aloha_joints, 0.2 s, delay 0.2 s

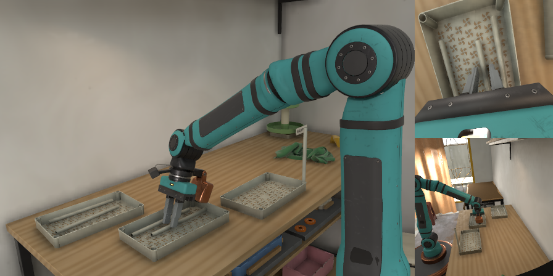R joints 12 -2 122 24 61 79, 591 -31 24, 7 35 -94, 98 -22 -1, 24. Base. Camera -16 685 518, 53 -81 -26, -84 -54 -4
[0.207, -0.028, 2.135, 0.415, 1.072, 1.375, 0.21, 0.000, 0.000, 0.000]

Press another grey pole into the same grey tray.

[0.206, -0.025, 2.143, 0.415, 1.057, 1.371, 0.21, 0.000, 0.000, 0.000]
